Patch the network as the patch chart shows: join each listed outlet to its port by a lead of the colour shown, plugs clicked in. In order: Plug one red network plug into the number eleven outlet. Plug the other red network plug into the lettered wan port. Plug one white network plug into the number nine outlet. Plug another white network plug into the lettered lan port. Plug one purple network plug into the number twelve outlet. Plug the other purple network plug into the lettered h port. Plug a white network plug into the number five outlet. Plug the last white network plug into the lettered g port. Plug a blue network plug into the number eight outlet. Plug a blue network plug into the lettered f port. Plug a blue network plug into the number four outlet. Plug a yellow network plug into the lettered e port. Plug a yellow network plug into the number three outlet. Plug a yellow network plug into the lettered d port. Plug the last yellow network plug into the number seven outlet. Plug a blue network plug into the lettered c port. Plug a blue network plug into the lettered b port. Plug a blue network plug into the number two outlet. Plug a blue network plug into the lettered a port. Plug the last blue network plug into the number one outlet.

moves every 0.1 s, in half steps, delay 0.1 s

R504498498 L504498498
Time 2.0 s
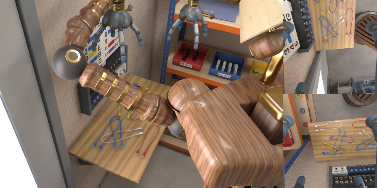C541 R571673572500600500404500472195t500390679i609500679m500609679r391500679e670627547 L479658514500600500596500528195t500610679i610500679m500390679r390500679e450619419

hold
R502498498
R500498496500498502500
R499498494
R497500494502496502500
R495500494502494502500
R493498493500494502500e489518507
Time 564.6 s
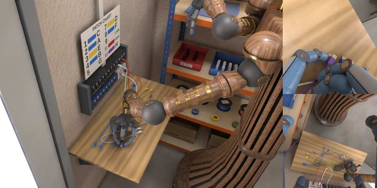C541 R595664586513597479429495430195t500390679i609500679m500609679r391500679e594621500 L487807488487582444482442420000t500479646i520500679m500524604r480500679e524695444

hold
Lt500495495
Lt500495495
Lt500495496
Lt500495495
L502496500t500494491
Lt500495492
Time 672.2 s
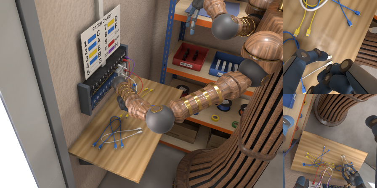C541 R595664586513597480429495430195t500390679i609500679m500609679r391500679e594621500 L502774526528591529559460570000t500479646i520500679m500524605r480500679e527676418

L512516501490528519500t500495494
L512518501490530519500t500495495
L512518501488530519500t500495495
L512520499488528519500t500495495
L514520499490528519500
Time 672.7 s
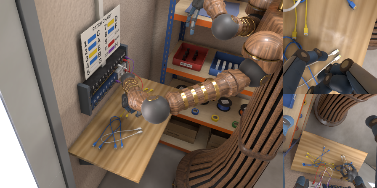C541 R595664586513597480429495430195t500390679i609500679m500609679r391500679e594621500 L504780525515598512584481551000t500479648i520500679m500524605r480500679e523671425

L516524499489528517500t500495492
L522532502491524515500
L527542506493518513500t500495492
L531546507495512508500
L531546507496508504500t500495494
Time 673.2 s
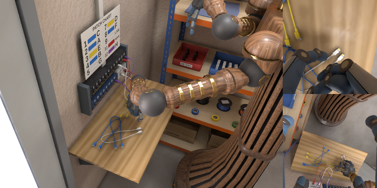C541 R595664586513597480429495430195t500390679i609500679m500609679r391500679e594621500 L509790525503600502595497532000t500479646i520500679m500524605r480500679e520670432

L525538508
L519528506t500495495
L510512503t500495495
Lt500495495
L504498500
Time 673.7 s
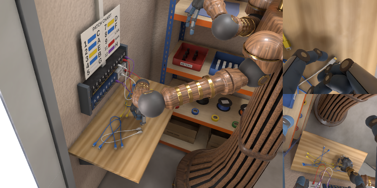C541 R595664586513597480429495430195t500390679i609500679m500609679r391500679e594621500 L513798527501600501596498529000t500479648i520500679m500524605r480500679e520675436

Lt500495492
L504500500
L510508495t500495492
L517518488498500500500
L523528484t500495494
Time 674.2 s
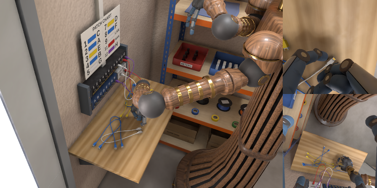C541 R595664586513597479429495430195t500390679i609500679m500609679r391500679e594621500 L515800525502600501596498529000t500479645i520500679m500524605r480500679e520676436

L524532482
L513530487t500495495e509528491
L497520492500498502500t500495495e506520497
L485510493t500495496e502508500
L475504492t500495496
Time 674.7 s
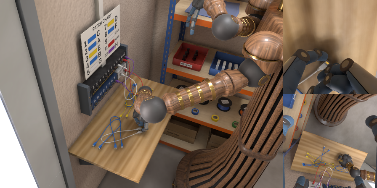C541 R595664586513597480429495430195t500390679i609500679m500609679r391500679e594621500 L517807522501600500595499530000t500479648i520500679m500525604r480500679e522681434

L469500493t500495495
L469498491t500495492r499499501
L473498490r499498501
L477496494t500495492r499497501
Lt500495493
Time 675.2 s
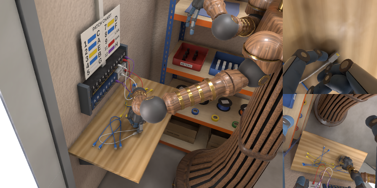C541 R595664586513597479429495430195t500390679i609500679m500609679r391500679e594621500 L508807519501600500595499530000t500479647i520500679m500524605r480500679e522680433

hold
Lt500495494
Lt500495495r501501499
Lt500495495
Lt500495496
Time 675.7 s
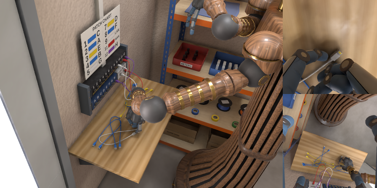C541 R595664586513597479429495430195t500390679i609500679m500609679r391500679e594621500 L507807519501600500595499530000t500479648i520500679m500524604r480499679e522679433

L504496502r500501500
L508492501t500495492
L510490503t500495492
L512490505t500495492
L514492505
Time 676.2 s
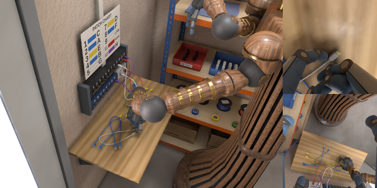C541 R595664586513597480429495430195t500390679i609500679m500609679r391500679e594621500 L509806519501600500595499530000t500479646i520500679m500524605r481500679e522679433

L512496505
L512500505t500495494
L508504503t500495495
L504506502t500495495
L502504500500498500500t500495496
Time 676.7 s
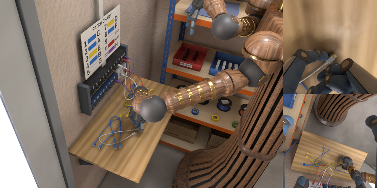C541 R595664586513597479429495430195t500390679i609500679m500609679r391500679e594621500 L511806520501600500595499530000t500479648i520500679m500525604r481500679e522679433

Lt500495495
Lt500495492
Lt500495492
Lt500495492
Lt500495493
L502500502500500498500t500495494
L502502500
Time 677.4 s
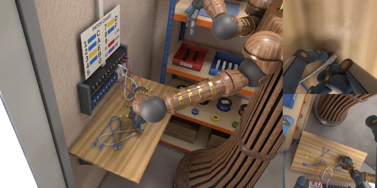C541 R595664586513597480429495430195t500390679i609500679m500609679r391500679e594621500 L511807520501600500595499531000t500479646i520500679m500524604r481500679e522679433

L502502500t500495495
L502502500t500495495
L502502502t500495495
hold
Lt500495492
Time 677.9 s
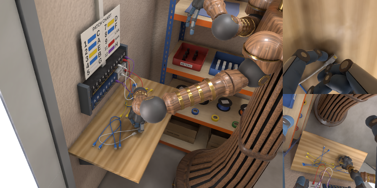C541 R595664586513597480429495430195t500390679i609500679m500609679r391500679e594621500 L511808520502600500595498531000t500479648i520500679m500524605r481500679e522680434

L502498500
Lt500495492
hold
Lt500495494
Li492500499r508500499
Lt500495495
Lt500495495i492500499r508500499
Lt500495496i492499499r508500499
Lt500495495
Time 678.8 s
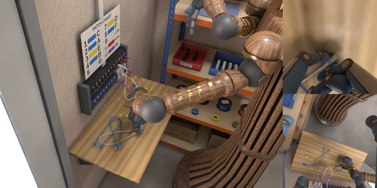C541 R595664586513597480429495430195t500390679i609500679m500609679r391500679e594621500 L511808520502600500595498531000t500479648i515500679m500524604r485500679e522680434

Lt500495492i492499499r508501499
Li492499499r508501498
Lt500495492r511501496
Li487498494r514502492
hold
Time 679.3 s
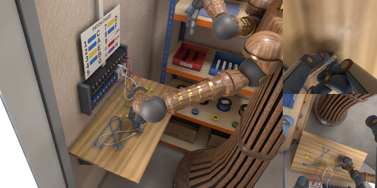C541 R595664586513597480429495430195t500390679i609500679m500609679r391500679e594621500 L511807520502600500595498531000t500479646i514500682m500524605r486500682e522680433

hold
L504500500
L506496501
L510494503
L512490503
hold
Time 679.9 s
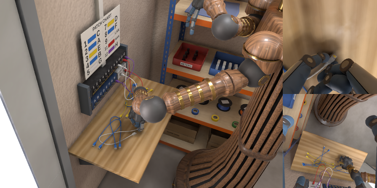C541 R594664586513597480429495430195t500390679i609500679m500609679r391500679e594621500 L512807520502600500595498531000t500479646i514499682m500524605r486501681e522679433

L504496502
hold
hold
hold
L504498504
L507498507
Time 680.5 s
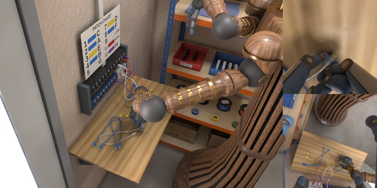C541 R595664586513597479429495430195t500390679i609500679m500609679r391500679e594621500 L512806520502600500595498531000t500479646i514499682m500524605r486501681e522679433

L511496513500498500500
L516496517
L518498521500498500500
L520498522
L522498526500498500500
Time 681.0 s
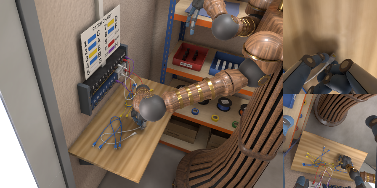C541 R595664586513597480429495430195t500390679i609500679m500609679r391500679e594621500 L515806524502600500595498532000t500479646i514498682m500524605r486501681e521680436

L523496530500496500500
L521496532500496500500e498516524
L521496534500494500500e498516524
L521496538500492500500e497514530
L522494542500492500500e497514534
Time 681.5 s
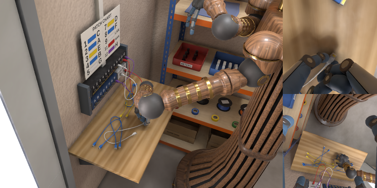C541 R595664586513597480429495430195t500390679i609500679m500609679r391500679e594621500 L520805531502600500594498535000t500479646i514498682m500524605r486501681e520683442

L520494544500492500500e497516536
L520496544500492500500
L520496544500492500500
L520494542500492500500
L522496542500492500500
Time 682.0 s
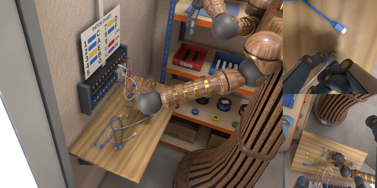C541 R595664586513597480429495430195t500390679i609500679m500609679r391500679e594621500 L525804544503600500590498543000t500479646i514498682m500524605r486501681e519686452

L522496540500492500500
L523494538500494502500
L523496534500496502500
L525498528
L524498522
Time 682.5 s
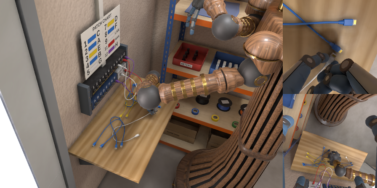C541 R595664586513597480429495430195t500390679i609500679m500609679r391500679e595621500 L531803554502600500587498549000t500479646i514498682m500524605r486501681e519688461

L526496520502498500500
L526498520
L526498520500500500500
L526498518
L521498514
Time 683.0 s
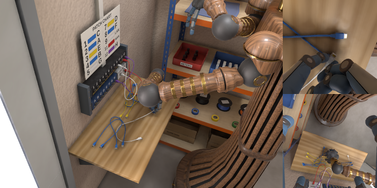C541 R595664586513597480429495430195t500390679i609500679m500609679r391500679e595621500 L537803560502600501587498550000t500479646i514498682m500524605r486501681e519690467

L517500513e505512510
L511500507
hold
L502500500
L500500500
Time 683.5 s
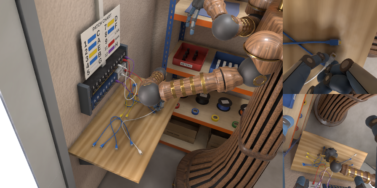C541 R595664586513597480429495430195t500390679i609500679m500609679r391500679e595621500 L541803562502600501587498550000t500479646i514498682m500524604r486501681e520691469

hold
hold
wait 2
L502500500
L502502500
L502504502
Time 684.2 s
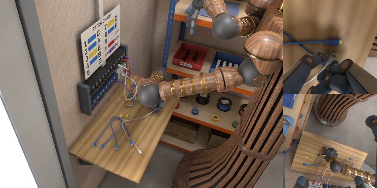C541 R595664586513597479429495430195t500390679i609500679m500609679r391500679e595621500 L540804562502600501587498550000t500479646i514498682m500524605r486502681e520691469

L502504502
hold
hold
hold
Lt500495496i508503501r495500500
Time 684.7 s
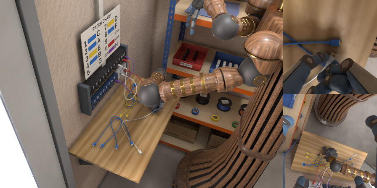C541 R595664586513597479429495430195t500390679i609500679m500609679r391500679e595621500 L540805562502600501587498550000t500479646i514498682m500525604r486502681e520692469

Li508505501r493500501
Lt500495493i508506501r492500501
Li508502501r495500501
Lt500495492i506498500r499499499
Li501497498r501499498
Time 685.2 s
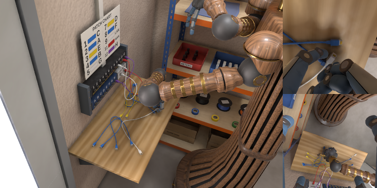C541 R595664586513597480429495430195t500390679i609500679m500609679r391500679e595621500 L540805562502600501587498550000t500479646i524503683m500524605r479502682e520692469

Lt500495494i497497497
Li495499496
Lt500495495r500499499
Lt500495495
Lt500495496i499500500
Lt500495496r499500500
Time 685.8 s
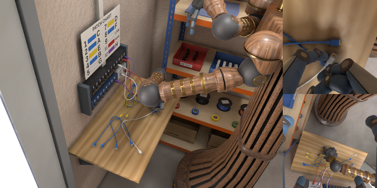C541 R595664586513597480429495430195t500390679i609500679m500609679r391500679e595621500 L540805562502600501587498550000t500479647i520500679m500525604r481500679e520692469

Lt500495495
L502500500504498496500t500495492
L502502498507496489500
L500502498513494483500t500495492
L498504496516492478500t500495493
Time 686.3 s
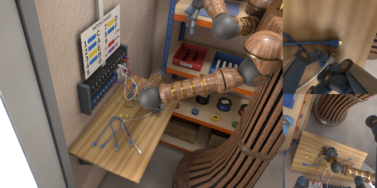C541 R595664586513597479429495430195t500390679i609500679m500609679r391500679e595621500 L540805562508600505585491551000t500479646i520500679m500524605r480500679e521693466

L498504496516492476500
L498502498518492474500t500495494
L498502498518492476500t500495495
L500504496518490476500t500495496
L498506496516490476500
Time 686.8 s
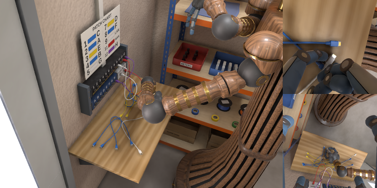C541 R594664586513597479429495430195t500390679i609500679m500609679r391500679e594621500 L540806562529593522576464554000t500479648i520500679m500525604r480500679e525700451

L498504498516492476500
L500504498514494481500t500495492
L500502498511496487500
L502500500505498493500t500495492
hold
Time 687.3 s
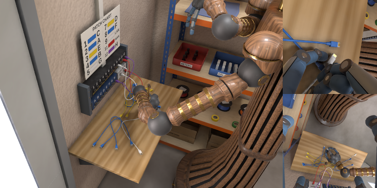C541 R595664586513597479429495430195t500390679i609500679m500609679r391500679e594621500 L539807561543583535564444552000t500479646i520500679m500524605r480500679e532710442

Lt500495494
hold
Lt500495495i492500499r508500499
Lt500495495
Lt500495496i492500499r508500499
Lt500495495i492500499r508500499
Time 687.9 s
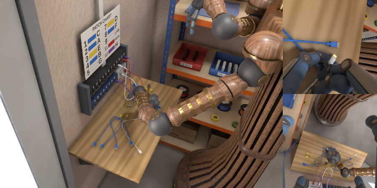C541 R595664586513597479429495430195t500390679i609500679m500609679r391500679e594621500 L540807561543583536564444552000t500479648i516500679m500524604r485500679e532711442

Lt500495492
Lt500495492i492499499r508499499
Lt500495492i491499498r509499498
Li488499495r512499495
Li484499491r515499492
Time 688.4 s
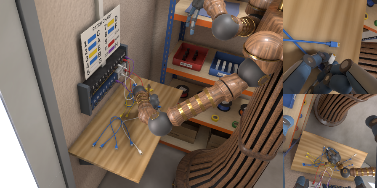C541 R595664586513597480429495430195t500390679i609500679m500609679r391500679e594621500 L540807561543583536564444552000t500479646i514500683m500524605r486500683e532710442

hold
hold
Lt500495496
hold
hold
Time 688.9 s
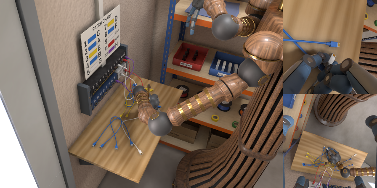C541 R595664586513597480429495430195t500390679i609500679m500609679r391500679e594621500 L540807561543583535564444552000t500479648i514500682m500524605r486499682e532710442

L502496502t500495492
L502490502
L504480502t500495492
L504472502
L502466502
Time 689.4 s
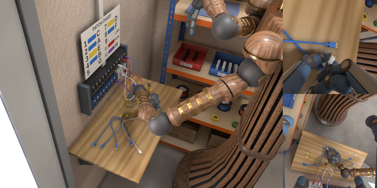C541 R594664586513597479429495430195t500390679i609500679m500609679r391500679e594621500 L540804561543583536564444552000t500479646i514499682m500524605r486499682e532709442

L502466502
L504472502
L504480502
hold
L500496502
